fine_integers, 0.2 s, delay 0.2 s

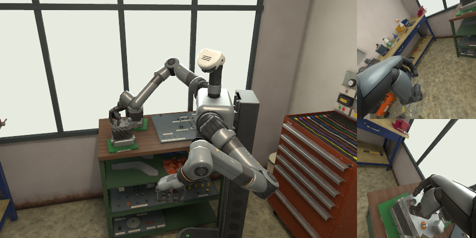R 638 -274 189, 0 -1 -100, 82 -57 1, 15, tips 17 24 124, 25 68 125, 6 44 75, -13 40 66. L 220 511 284, 0 0 -100, -98 19 0, 10, tips 18 -28 107, 26 -65 109, 6 -44 75, -13 -40 67. Camera 154 1247 957, 5 -90 -43, -100 -6 2
63819,-27434,18890,27767,14470,-98,1482,1689,2449,12361,2541,6778,12472,560,4384,7475,-1312,4030,6628,21990,51054,28408,19926,-24264,18,1013,1756,-2779,10743,2560,-6502,10905,560,-4382,7462,-1310,-4025,6670

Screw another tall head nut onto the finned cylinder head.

63838,-27441,20789,27765,14475,-91,1466,1690,2462,12361,2577,6705,12471,560,4386,7487,-1331,4028,6640,21978,51049,28415,19928,-24264,17,1030,1760,-2757,10754,2537,-6513,10867,560,-4387,7419,-1312,-4025,6681
